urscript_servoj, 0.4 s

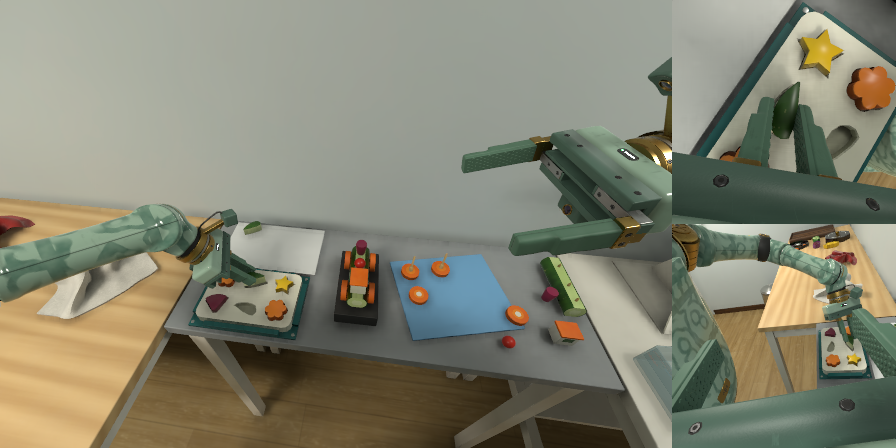R joints 46 50 -21 119 -73 82 -68, 367 -123 399, -15 97 -20, 99 15 1, 110. L joints 56 59 -72 97 106 -59 154, 475 240 58, 19 -50 -84, -94 -35 0, 19. Torso joints 390. Base. Camera 130 9 579, 71 8 -70, 11 -99 0
servoj([0.7993, 0.8725, -0.3751, 2.0697, -1.2678, 1.4297, -1.1949]) # right
rq_move(0) # right
servoj([0.9785, 1.0258, -1.2634, 1.6989, 1.8436, -1.0258, 2.6943]) # left
rq_move(212) # left
set_torso([0.390])
set_base([0.000, 0.000, 0.0000])

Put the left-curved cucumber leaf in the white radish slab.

servoj([0.9557, 1.0113, -1.2666, 1.6748, 1.8234, -0.9981, 2.6790]) # left
rq_move(234) # left
